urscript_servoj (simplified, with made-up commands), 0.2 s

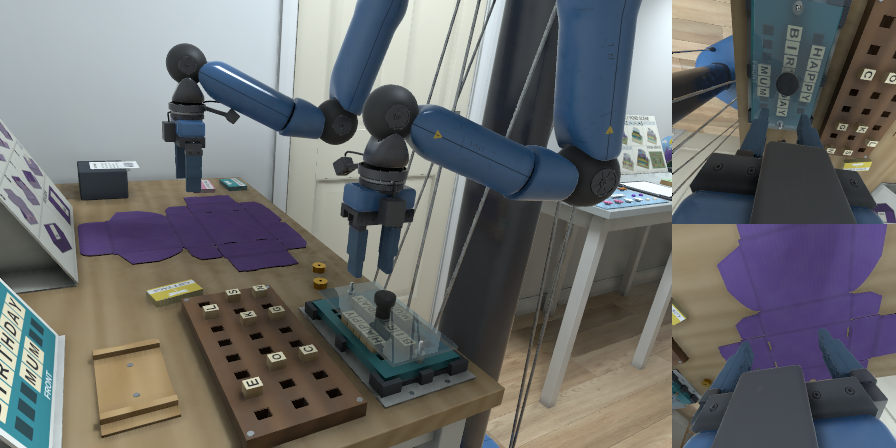R joints 10 9 104 0 -113 -10, 475 -283 112, 0 0 -100, 0 -100 0, 94. L joints -18 -20 129 0 -109 107, 295 145 85, 1 0 -100, 100 -2 1, 42. Torso joints 790. Base. Camera 663 676 369, -47 -82 -33, -88 46 9
right: servoj([0.1692, 0.1608, 1.8194, 0.0003, -1.9787, -0.1691])
right: rq_move(0)
left: servoj([-0.3215, -0.3432, 2.2428, -0.0048, -1.8947, 1.8666])
left: rq_move(141)
set_torso([0.790])
set_base([0.000, 0.000, 0.0000])

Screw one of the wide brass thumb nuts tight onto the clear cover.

right: servoj([0.1699, 0.1612, 1.8185, 0.0008, -1.9785, -0.1696])
left: servoj([-0.5175, -0.2770, 2.1663, 0.0034, -1.8871, 2.0128])
